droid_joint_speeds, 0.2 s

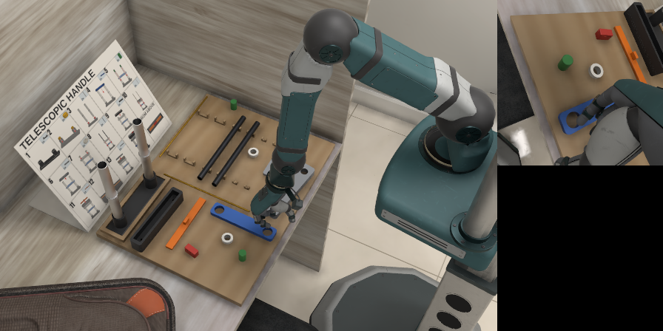R joints -31 51 126 -8 -3, 357 192 75, -36 -25 -90, 75 49 -43, 32, tips 15 15 124, 15 79 125, 6 44 74. Torso joints 745. Base. Camera -82 989 1456, 34 -51 -79, -83 -56 1

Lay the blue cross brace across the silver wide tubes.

[-0.02, 0.12, -0.06, -0.06, 0.02, 0.67, 0.000, 0.000, 0.000, 0.000, 0.000, 0.000, 0.000, 0.000, 0.000, 0.000, 0.000, 0.000, 0.00]
